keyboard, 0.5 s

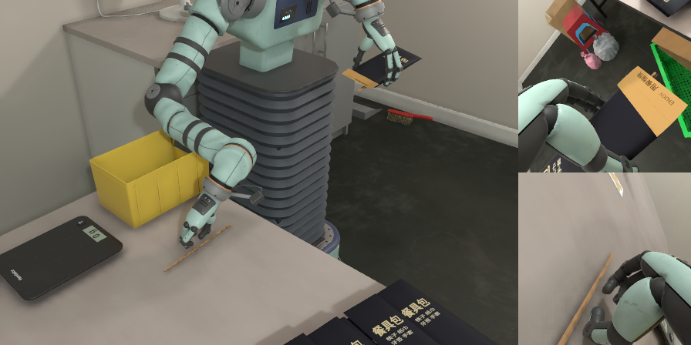R -145 728 885, -23 97 12, -61 -5 -79, 10, tips 14 23 90, 15 55 92, 5 36 62. L 243 431 1099, -14 98 15, -76 -21 62, 69, tips 13 1 104, 18 -80 106, 3 -80 105. Camera 737, -1 53 85, 100 1 0

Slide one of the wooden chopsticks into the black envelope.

R> a9 r18 i1 q23 l5 L> x15
